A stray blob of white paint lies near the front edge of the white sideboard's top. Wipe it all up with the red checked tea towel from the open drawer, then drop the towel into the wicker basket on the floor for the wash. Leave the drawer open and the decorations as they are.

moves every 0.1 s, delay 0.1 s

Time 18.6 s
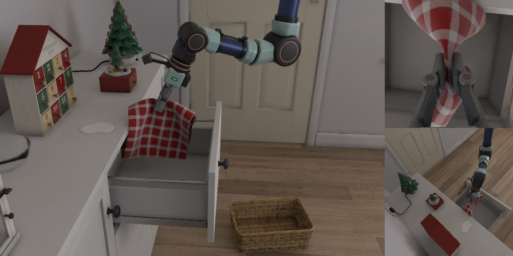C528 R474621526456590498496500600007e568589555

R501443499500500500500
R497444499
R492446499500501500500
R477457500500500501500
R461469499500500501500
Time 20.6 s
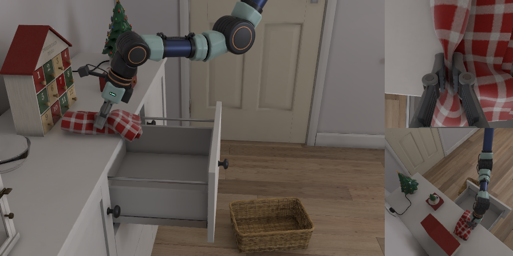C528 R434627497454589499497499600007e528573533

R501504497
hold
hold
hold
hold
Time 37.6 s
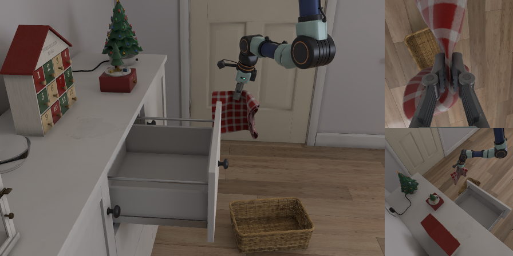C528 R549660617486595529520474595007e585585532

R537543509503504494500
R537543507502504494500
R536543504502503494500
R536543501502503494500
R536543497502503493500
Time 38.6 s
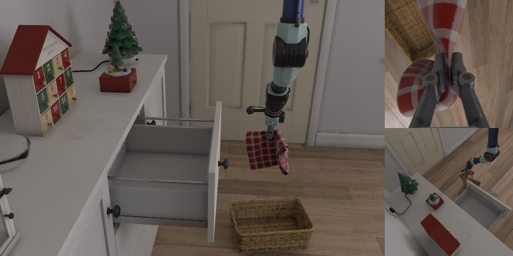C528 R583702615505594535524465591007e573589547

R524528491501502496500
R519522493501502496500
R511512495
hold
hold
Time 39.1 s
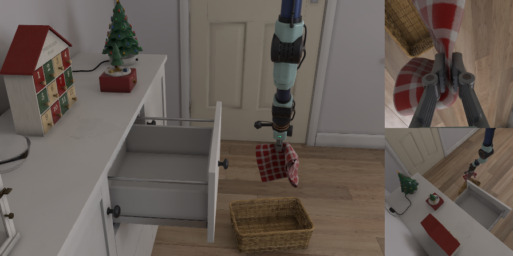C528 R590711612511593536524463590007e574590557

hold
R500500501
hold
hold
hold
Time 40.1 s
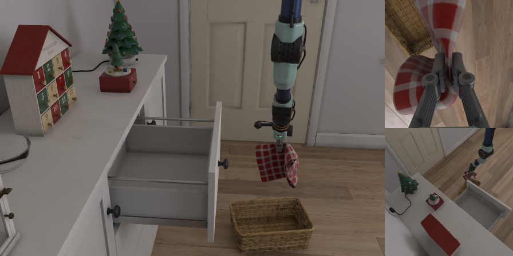C528 R590711612511593536524463590007e574590558

hold
hold
R500501500
R500505500e500505500
R500509500e500510499
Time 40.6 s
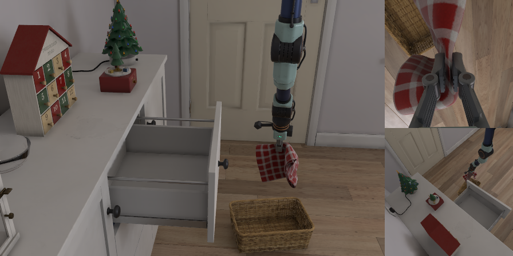C528 R590712612511593536524463589007e574590558

R500514499e499515498
R500518499e500518500
R501523500e501521505
R501527500e503522512
R500524501e502521507
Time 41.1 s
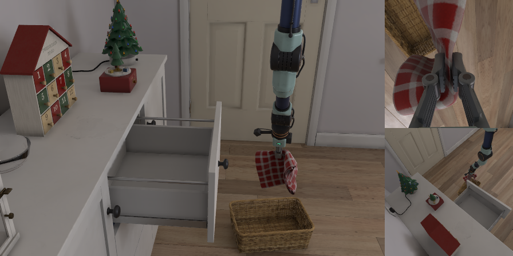C528 R590723612511593536524463589007e575599561

R500521501e500521500
R500522500e500522500
R500521500e500522498
R500521501e500522499
R500522499e500522501
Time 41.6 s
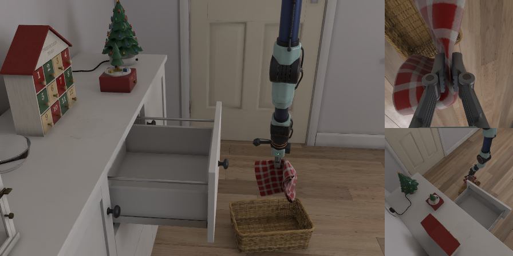C528 R590735612511593536524463590007e575610561

R500522499e500521501
R500520500e499522497
R500521500e500522499
R500521500e500522499
R501523501e500522501
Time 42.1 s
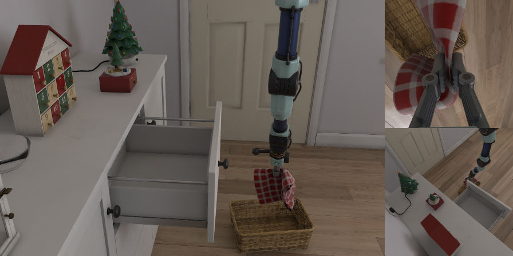C528 R590746612511593536524463590007e575621561

R500521500e499523497
R500522500e500522499
R500522500e500522500
R500523500e500522501
R500522500e500522499
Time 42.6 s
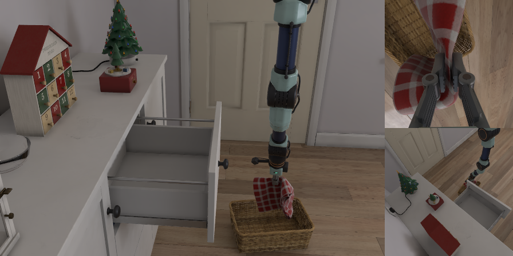C528 R590758612511593536524463590007e575633561

R500521500e499522498
R500521500e500522499
R501521500e500521500
R500521500e500522499
R500521500e500522499
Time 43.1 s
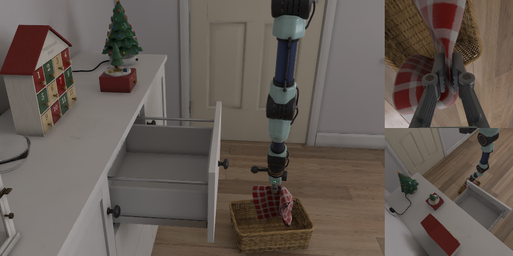C528 R590767612511593536524463590007e575644561

R500522500e500522499
R500519500e498522493
R500515500e496523485
R500510499e497516488
Re499507496
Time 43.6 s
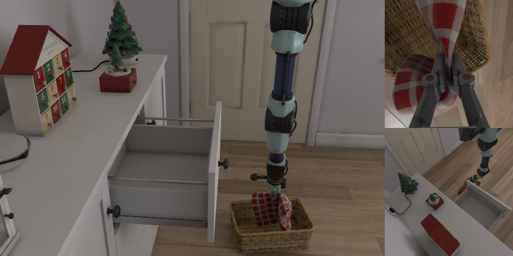C528 R590776612511593535524463590007e574654557

hold
R500501501
R500501500
hold
hold
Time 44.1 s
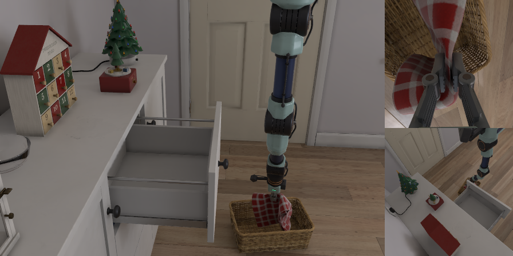C528 R590776612511593536524463590007e574654558

hold
R500500500500500500540
R500499500500500500540
R500498500500500500540
R500497499500500500540
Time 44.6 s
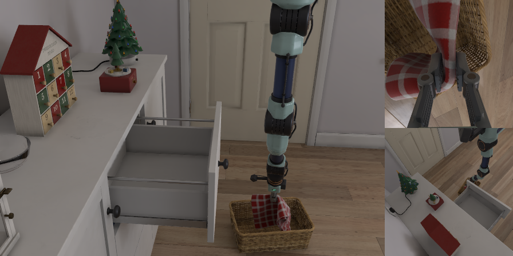C528 R590776612511593536524463590027e574654557

R500497500500500500540
R500495500500500500540
R500490500500500500540
R500483498500500500528
R499475498
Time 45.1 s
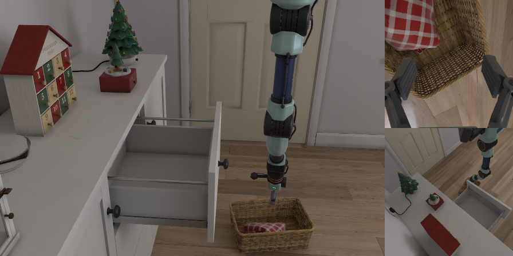C528 R590771612511593535524463590095e572654550

R499469498
R499463498
R500460497
R500461497
R500464498
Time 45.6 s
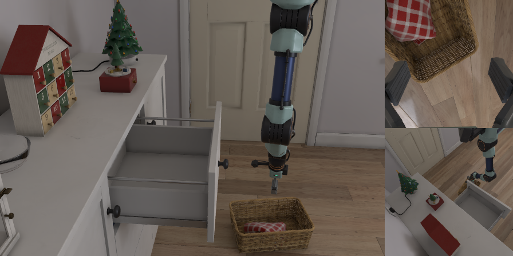C528 R590751610511593535524463590096e567651533

R499470499
R499478499
R500488500
hold
R500500501
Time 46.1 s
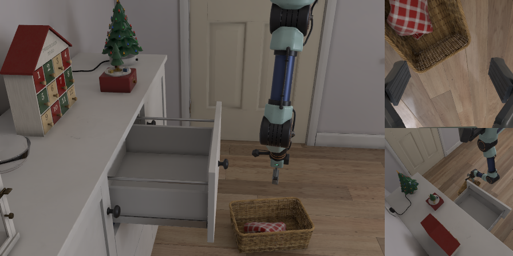C528 R590743610511593535524463590096e565649527

hold
hold
hold
hold
hold
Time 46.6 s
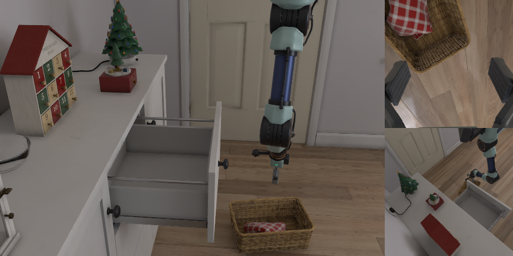C528 R590743610511593535524463590096e565649527

hold
hold
hold
hold
hold
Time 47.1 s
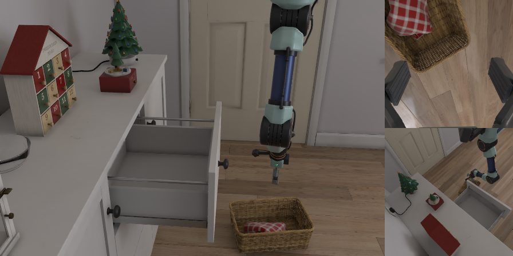C528 R590743610511593535524463590096e565649527

hold
hold
hold
hold
hold
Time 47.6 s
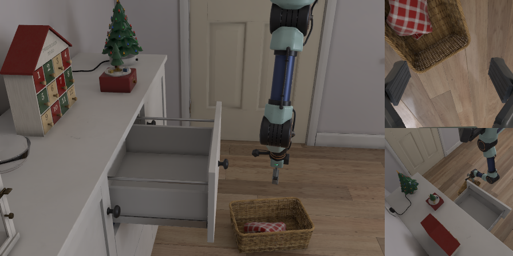C528 R590743610511593535524463590096e565649527

done
